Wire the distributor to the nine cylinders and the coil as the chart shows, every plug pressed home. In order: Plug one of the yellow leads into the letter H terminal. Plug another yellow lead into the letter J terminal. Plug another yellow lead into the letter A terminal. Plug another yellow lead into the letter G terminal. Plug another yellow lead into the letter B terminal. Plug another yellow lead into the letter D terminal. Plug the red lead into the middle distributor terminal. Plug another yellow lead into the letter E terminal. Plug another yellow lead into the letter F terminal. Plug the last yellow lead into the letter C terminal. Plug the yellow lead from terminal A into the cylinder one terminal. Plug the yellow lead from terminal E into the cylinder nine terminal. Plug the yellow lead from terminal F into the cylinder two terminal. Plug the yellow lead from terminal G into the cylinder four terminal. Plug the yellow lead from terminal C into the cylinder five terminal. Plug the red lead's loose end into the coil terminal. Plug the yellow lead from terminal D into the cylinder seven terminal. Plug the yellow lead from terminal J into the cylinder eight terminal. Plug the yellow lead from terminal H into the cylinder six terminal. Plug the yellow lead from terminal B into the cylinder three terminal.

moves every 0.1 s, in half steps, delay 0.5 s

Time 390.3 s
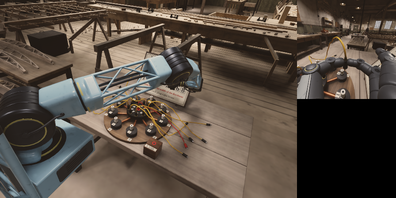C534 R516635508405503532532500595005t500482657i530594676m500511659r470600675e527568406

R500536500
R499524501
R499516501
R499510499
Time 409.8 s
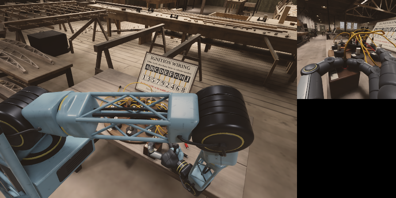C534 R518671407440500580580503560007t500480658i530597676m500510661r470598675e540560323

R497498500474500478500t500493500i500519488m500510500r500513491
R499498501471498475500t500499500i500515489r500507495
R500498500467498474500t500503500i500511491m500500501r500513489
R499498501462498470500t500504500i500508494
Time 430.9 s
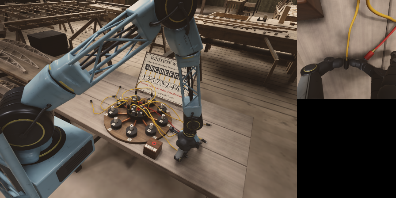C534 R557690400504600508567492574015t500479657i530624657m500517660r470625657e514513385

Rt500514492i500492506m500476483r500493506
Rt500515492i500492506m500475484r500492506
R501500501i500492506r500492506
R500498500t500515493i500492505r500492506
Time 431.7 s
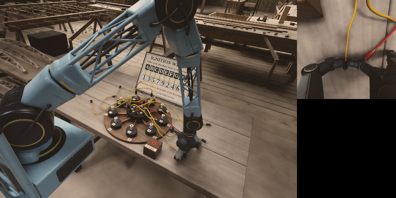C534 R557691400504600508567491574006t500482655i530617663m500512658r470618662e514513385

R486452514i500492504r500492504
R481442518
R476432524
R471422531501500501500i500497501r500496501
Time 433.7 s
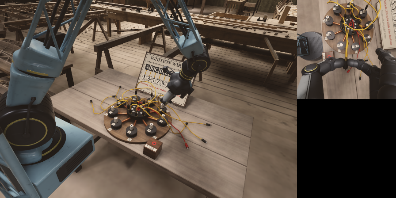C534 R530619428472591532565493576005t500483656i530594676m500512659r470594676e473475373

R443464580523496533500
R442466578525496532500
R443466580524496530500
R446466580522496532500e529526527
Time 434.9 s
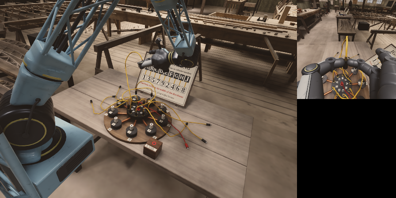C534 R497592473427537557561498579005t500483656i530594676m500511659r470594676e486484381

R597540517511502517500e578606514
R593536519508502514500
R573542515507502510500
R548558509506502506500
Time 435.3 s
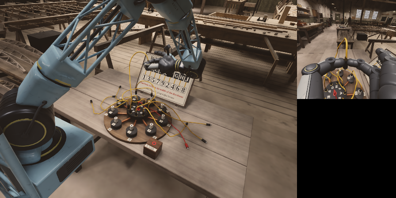C534 R507597480421518559560499580005t500483656i530594676m500511659r470594676e501500387

R525580506
R511600503501502501500
R504610501e525582520
R501608499e521580522
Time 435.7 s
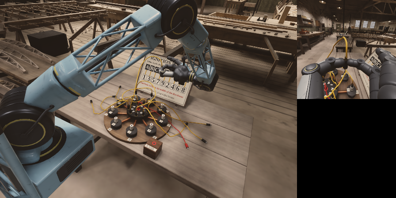C534 R527605484420504559559500580005t500483656i530594676m500511659r470594676e518522391

R497598500
R497588500
R500576500
R501566501
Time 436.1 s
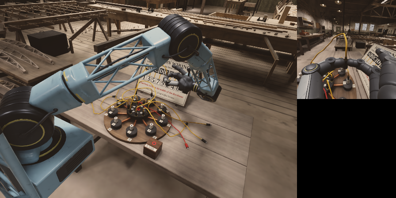C534 R534621486420500559559500580005t500483656i530594676m500511659r470594676e526540393

R500554500
R499544499
R500532500t500516491m500474482
R499524501
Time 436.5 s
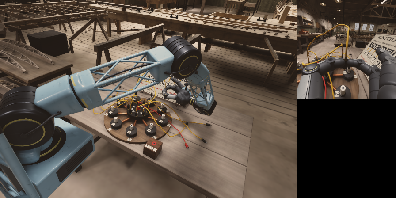C534 R534643485420500560560500580005t500483656i530594676m500511659r470594676e530556397

R499514501
R499510499
R501506499
R500504500
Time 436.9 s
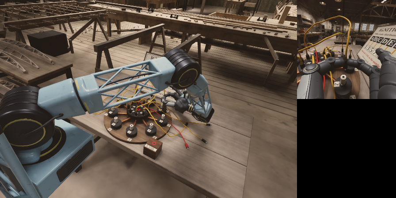C534 R534655486420500560560500580005t500483656i530594676m500511659r470594676e531566398

hold
hold
R500500500
hold
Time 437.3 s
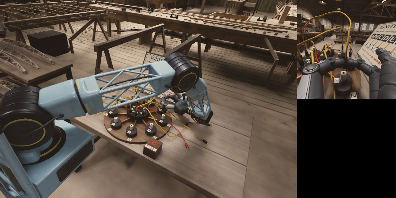C534 R534659486420500560560500580005t500483656i530594676m500511659r470594676e532570398

hold
hold
R496504499
R493508496
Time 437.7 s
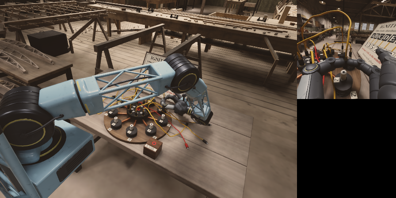C534 R534660486420500560560500580005t500483656i530594676m500511659r470594676e532570398

R494508497
R496508499
R497508500e496504510
R499508501e497506508
R500508500
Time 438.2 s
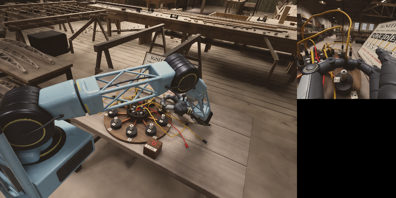C534 R534660485420500560560500580005t500483656i530594676m500511659r470594676e532570398

R501510499
R500514500
R500516500
R501514499
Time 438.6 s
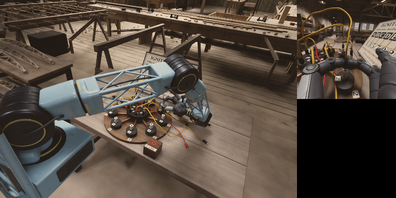C534 R533662485420500560560500580005t500483656i530594676m500511659r470594676e531571399

R500514500
hold
hold
hold
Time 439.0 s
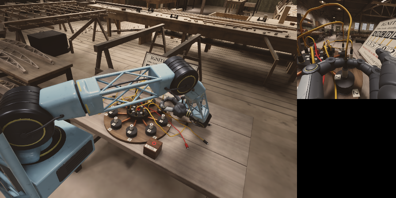C534 R533664485420500560560500580005t500483657i530594676m500511659r470594676e531573399

R501502499
R501500499
R500498500
hold
hold
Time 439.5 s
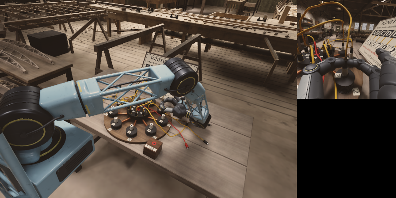C534 R533665485420500560560500580005t500483657i530594676m500511659r470594676e532575399

Rt500515492i500503499m500477485r500503499
Rt500506497i500513493m500489493r500512494
Rt500496500i500520489m500505499r500522488
Rt500493501i500522486m500511501r500521487
Rt500492501i500519487m500512501r500516489
Rt500493502i500512490r500512491
Rt500497500m500503500
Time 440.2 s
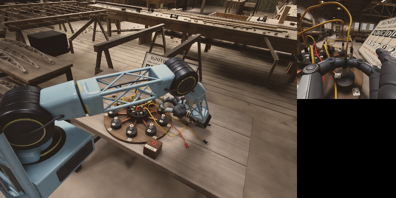C534 R533665485420500560560500580005t500483657i530596676m500511659r470595676e532574399

hold
R504500496t500501500i500505496m500499500r500501499
R512498489i500505496
R523494481
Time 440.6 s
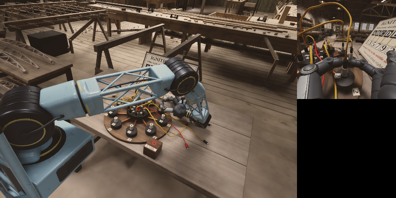C534 R533665485420500560560500580021t500477658i530621660m500521660r470618662e532574399

R536490474
R546486467r500502498
R556480460
R562470454
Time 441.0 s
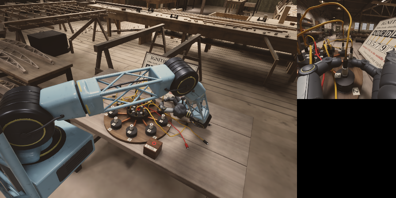C534 R534665485420500560560500580024t500475658i530621660m500522660r470624658e532574399

R560462453r500503497e510496476
R546456464
R521452485
R503446497
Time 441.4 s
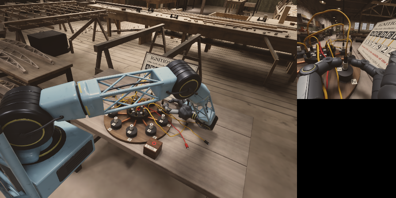C534 R542663479420500560560500580023t500476658i530625657m500522660r470623659e533575395

R496438501
R496426501e501442472
R496414501500498500500e496434470
R490404501499494499500
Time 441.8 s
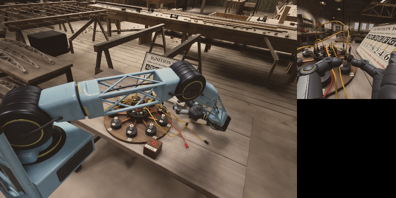C534 R553656470420500560560500580023t500476658i530625657m500522660r470622659e536573390

R479396507497490494500
R467398509494484491500
R459406509493476487500
R449422513493470484500
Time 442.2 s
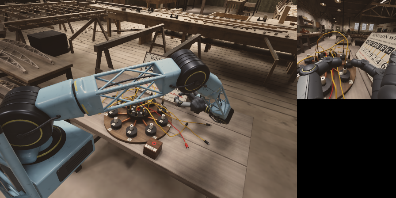C534 R553642471420500560560500580023t500476658i530625657m500522660r470622659e535562386

R440434519493466481500
R433446520493464481500
R429458519493462479500
R425468520495462477500
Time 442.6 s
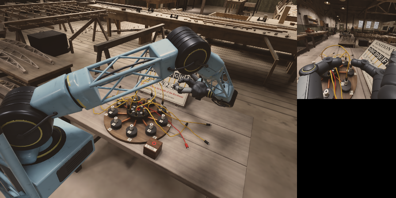C534 R547619471415506553553500585023t500476658i530625657m500522660r470622659e531544385

R422474523498460477500e444458557
R419482523499460476500e440460558
R418488524500460475500
R415492521502458473500
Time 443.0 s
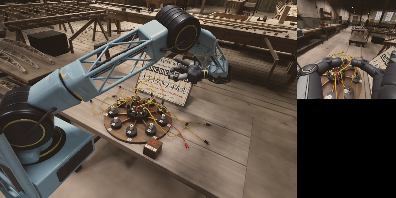C534 R534606474407520530531499595023t500476658i530625657m500522660r470622659e522531393

R413496522503458475500
R410502525505460476500
R410506525507460476500
R410510522510460476500
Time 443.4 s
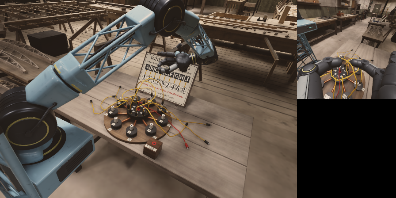C534 R518601478407537503503497600023t500476658i530625657m500522660r470622659e510521404

R409514524512460475500
R409516524513458476500
R408520525516458479500
R408522525517460481500
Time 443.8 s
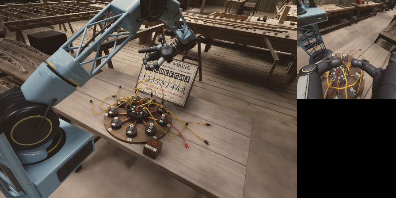C534 R499602483418553478473497596023t500476658i530625657m500522660r470622659e497513413

R408526522519460479500
R408528522522460482500
R408532522523460483500
R412536524523460486500
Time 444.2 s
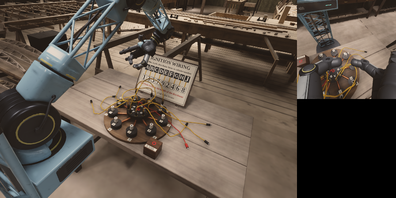C534 R480605487438568462444495583023t500476658i530625657m500522660r470622659e482506420

R410538522524460488500
R412542521526460489500
R412544521527460491500
R416550523527460493500
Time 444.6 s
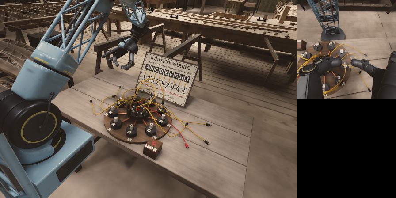C534 R461612492460581457422494562023t500476658i530625657m500522660r470622659e468500423

R418554521527460496500
R422558520528460498500
R425562517527460499500
R429568516527462502500e471506516
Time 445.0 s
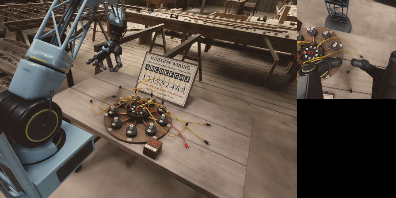C534 R442621497480590462406493534023t500476658i530625657m500522660r470622659e456496426

R437574516525464503500
R446578513524468505500
R456580512520472506500
R469580508515478507500
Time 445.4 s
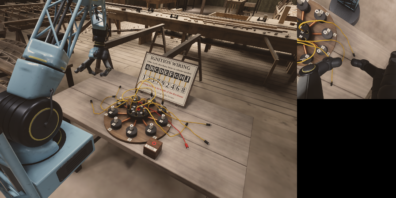C534 R425633502492597476400492503023t500476658i530625657m500522660r470622659e448495428

R479576507513486504500
R487570501508492503500
R494564500
R501556501
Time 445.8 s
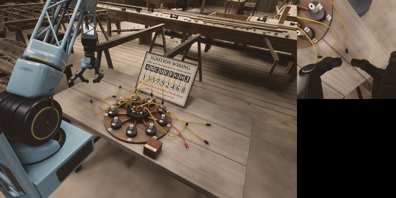C534 R412649506494599490403492476023t500476658i530625657m500522660r470622659e443499433

R503546500
R500530500
R499514499
hold
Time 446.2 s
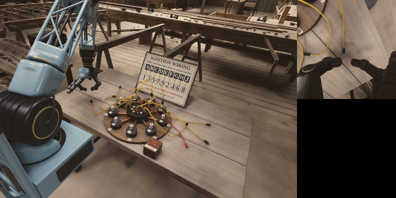C534 R407665507492600497407491465023t500476658i530625657m500522660r470622659e443506440

hold
hold
R501506501
R500512500
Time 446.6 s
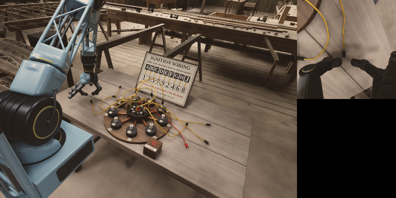C534 R408674507492600497407491466023t500476658i530625657m500522660r470622659e442513445

R501512499
R501508499
hold
hold
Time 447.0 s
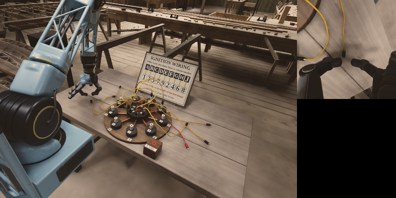C534 R408674507492600497406491466023t500476658i530625657m500522660r470622659e442513445

hold
R500514500499498499500
R503532500
R504544501496498499500
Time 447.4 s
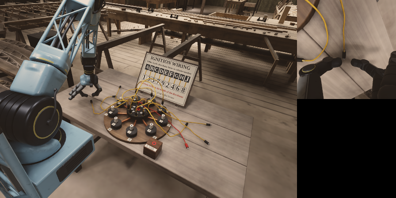C534 R408676507492600497406491466023t500476658i530625657m500522660r470622659e442514446

R506544503496498499500
R503542503497498500500
R500536500
R500528500
R499520499
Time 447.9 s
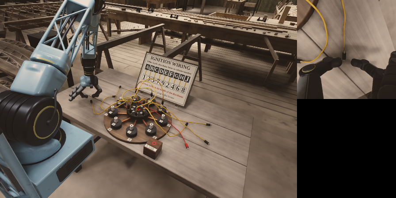C534 R408679507492600496407491465023t500476658i530625657m500522660r470622659e442517448

R500512500
hold
hold
hold
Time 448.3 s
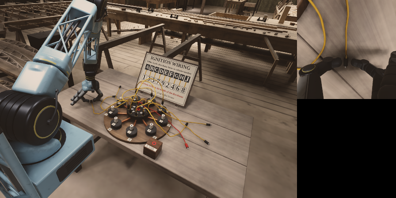C534 R409688508492599493407491464023t500476658i530625657m500522660r470622659e442524452

Rt500501502m500496500r500502498
Rt500503502m500495500
Rm500495500
Rt500503501m500495500r500503497
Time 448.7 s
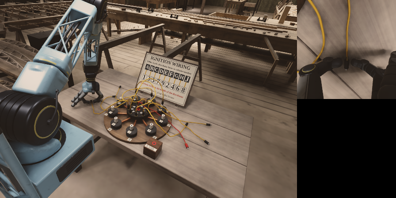C534 R409690508493600494407491464022t500477656i530625657m500522660r470622659e441526453

Rt500503501m500495500
Rm500495500
Rt500502501m500495500
Rt500501500i500499500m500495497
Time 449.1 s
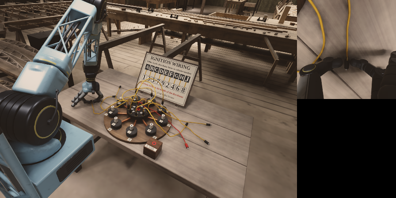C534 R409690508493600494407491464017t500478657i530625657m500519660r470621660e441525453

Rt500507497i500496503m500486491r500500499
Rt500513493i500493506m500477484r500497503
Rt500514492i500492506m500476483r500494505
R497502497t500515492i500492506m500475484r500494505
R499498499t500515493i500492506r500493505
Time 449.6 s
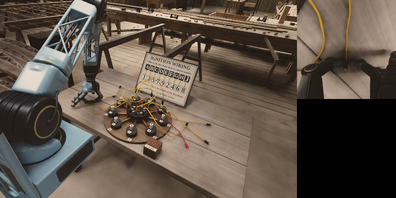C534 R409691508493600494407491464010t500481657i530625657m500514661r470621661e441525453

R499492499i500492505r500494504
R503480497i500492505r500496503
R507466496t500515492i500492505r500495503
R513454490i500492505m500475483
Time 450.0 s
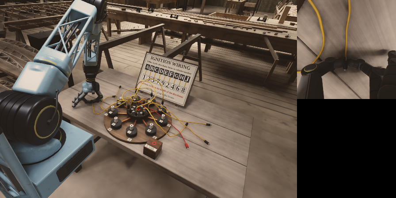C534 R409691508493600494407491464006t500482655i530619662m500511659r470617664e441526453

R517446486i500492505r500498501
R524436482i500491504r500497501
R532424478499500499500i500493503r500496502
R540414472496504499500
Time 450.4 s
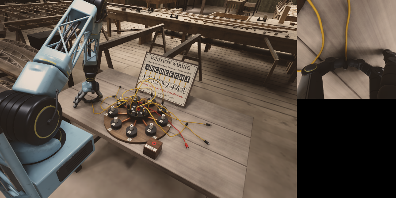C534 R408690508493600494407491464006t500483656i530610668m500512659r470610669e442524453

R543404470493510498500i500498501r500495503e515430438
R547398468492518497500
R546396467487524496500
R546398467483530497500
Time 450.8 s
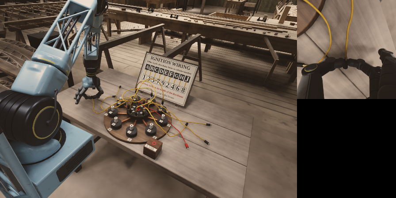C534 R412678505493600494407491464006t500483656i530600674m500512659r470605671e445515446

R547402468480536497500
R544404471477538497500
R542408471476542498500
R540412472473544501500
